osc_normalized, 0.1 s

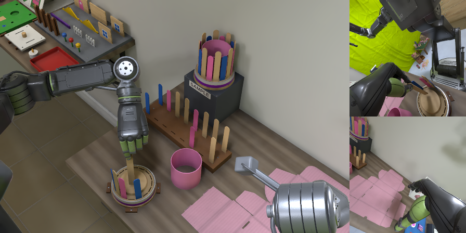R 453 -319 399, 0 0 -100, 100 0 0, 96, tips 15 -12 123, 21 106 124, 4 106 125, -13 107 122, -28 104 102. L 434 150 179, -13 -16 -98, 60 77 -20, 0, tips 15 -42 125, 17 -54 126, 7 -45 63, -10 -42 56, -22 -42 51. Base. Camera 72 -393 1015, 48 49 -73, 71 -70 0

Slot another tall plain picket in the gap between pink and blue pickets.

[0.000, 0.000, 0.000, 0.000, 0.000, 0.000, -1.00, 0.000, 0.000, 0.000, 0.000, 0.000, 0.000, 0.000, 0.000, 0.000, 0.000, 0.000, 0.000, 0.000, 0.000, 0.000, 0.001, 0.000, -0.004, 0.000, 0.000, 0.000, 0.99, 0.000, 0.000, 0.000, 0.000, 0.000, 0.000, 0.000, 0.000, 0.000, 0.000, 0.000, 0.000, 0.000, 0.000, 0.000, 0.000, 0.000, 0.000]
